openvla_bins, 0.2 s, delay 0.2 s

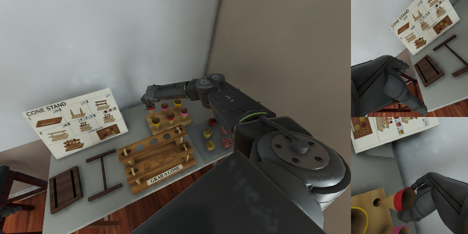R -156 -71 828, 18 40 90, -82 -45 37, 32, tips 13 8 105, 13 69 106, 5 37 57, -8 35 51, -18 34 46. L -471 322 397, 0 62 78, 57 65 -51, 81, tips 13 10 103, 18 -89 104, 3 -89 105, -11 -90 102, -24 -88 86. Base. Head -34 52. Camera 774, 0 -62 -78

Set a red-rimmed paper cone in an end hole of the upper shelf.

131 118 106 128 125 124 56 128 128 128 128 128 128 128 128 128 128 128 128 128 128 128 128 128 128 128 128 128 255 128 128 128 128 128 128 128 128 128 128 128 128 128 128 128 128 128 128 128 128
